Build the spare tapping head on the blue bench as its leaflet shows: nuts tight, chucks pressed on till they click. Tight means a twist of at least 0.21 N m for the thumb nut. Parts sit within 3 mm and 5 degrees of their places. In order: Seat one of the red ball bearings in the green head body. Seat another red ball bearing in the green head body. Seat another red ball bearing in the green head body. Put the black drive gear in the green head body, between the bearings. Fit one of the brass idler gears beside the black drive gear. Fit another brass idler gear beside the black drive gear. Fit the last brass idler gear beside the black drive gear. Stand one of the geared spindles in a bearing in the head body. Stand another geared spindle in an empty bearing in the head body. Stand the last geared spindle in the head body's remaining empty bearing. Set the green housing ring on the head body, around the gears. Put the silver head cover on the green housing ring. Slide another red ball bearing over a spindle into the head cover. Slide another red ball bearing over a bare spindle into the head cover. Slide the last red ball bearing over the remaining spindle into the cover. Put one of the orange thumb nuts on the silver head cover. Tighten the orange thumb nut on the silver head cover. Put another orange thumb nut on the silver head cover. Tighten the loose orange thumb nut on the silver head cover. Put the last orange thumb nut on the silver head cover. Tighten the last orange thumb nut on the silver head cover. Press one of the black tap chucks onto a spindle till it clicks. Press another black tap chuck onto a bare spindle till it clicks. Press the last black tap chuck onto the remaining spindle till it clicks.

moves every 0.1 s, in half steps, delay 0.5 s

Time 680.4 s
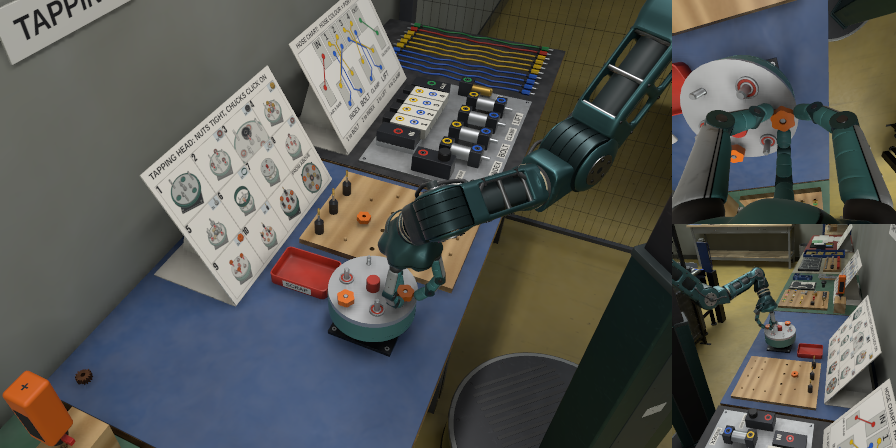C543 R528687412501600499547499412029t500476652i519511652m482511652e592632432

R499500502497438501500t500502501i497498500m502499501
Rt500503501i501500501
Rt500504500m503498500
R500500500500510500500t500505500i502501500
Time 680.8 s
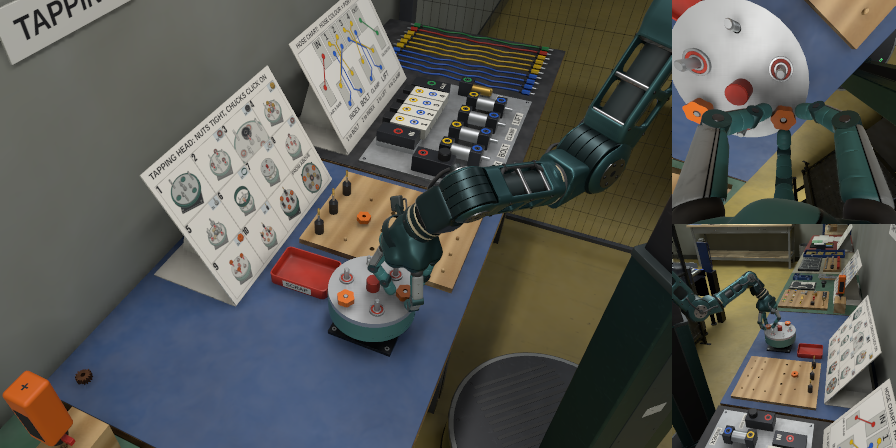C543 R528687412501600500597499474031t500475651i521512652m480511651e601639440

R502500501500548500500t500502499i495497498m504498498
R502500501501586498500t500505497i490494496m508495496
R502500501501606498500
R500500500503610499500t500507497
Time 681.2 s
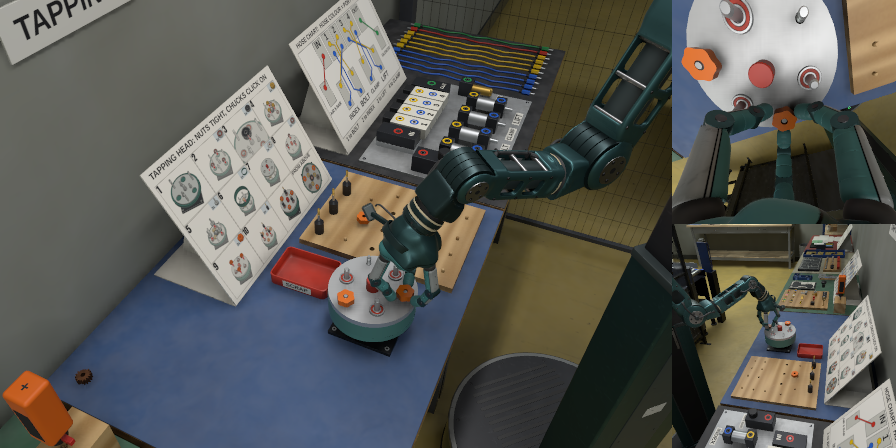C543 R528687412500600499598500522029t500477652i520512652m481511652e604641444

R500500500502610501500t500509497i491494496m509494496
R500498500500608500500t500510496i489493495m511493495
R502498501501608498500t500511496i487492494m512492494
R502498501501602498500t500512495i486491493m513491493
